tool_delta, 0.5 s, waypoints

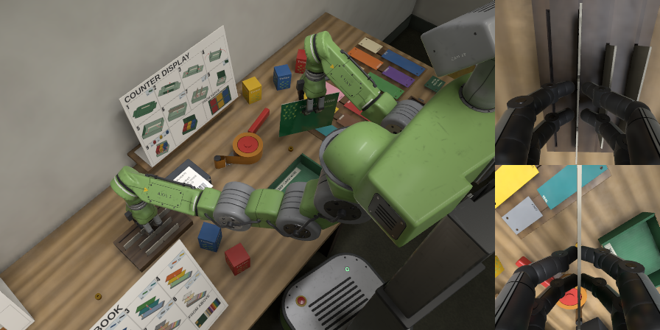R 192 1056 910, 0 100 0, 28 0 -96, 0, tips 18 -4 146, 18 7 145, -18 6 146, -18 -5 146. L -322 1218 573, 0 100 0, 74 0 -67, 7, tips 18 12 146, 18 -11 147, -18 -11 147, -18 12 146. Base. Camera 1272, -1 84 55, 100 1 0

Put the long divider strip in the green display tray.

R500500500t500522487i500469479m500471482r500527484 L500500501500500500493t499497500i500505499m500504499r500496500 B500500500
